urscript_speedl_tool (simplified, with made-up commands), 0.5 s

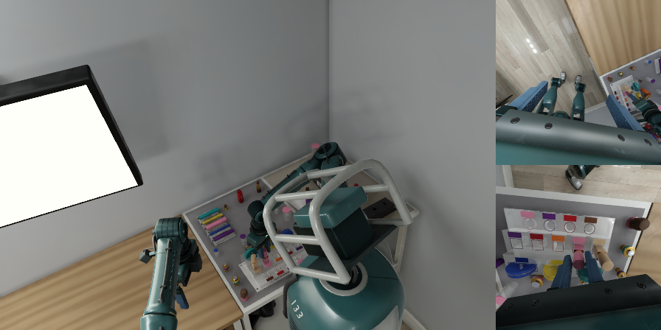R -88 1156 939, -1 100 -1, -68 -2 -73, 25. L -263 867 618, 0 100 0, 19 0 98, 110. Base. Camera 1253, -8 62 78, 99 13 0

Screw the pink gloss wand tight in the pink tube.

right: speedl(in_tool([0.000, -0.001, 0.000, -0.01, 0.02, -1.56]), a=5)
right: rq_move(218)
left: speedl(in_tool([0.000, 0.000, 0.000, 0.00, 0.00, 0.00]), a=5)
left: rq_move(0)
set_base([0.000, 0.000, 0.000])
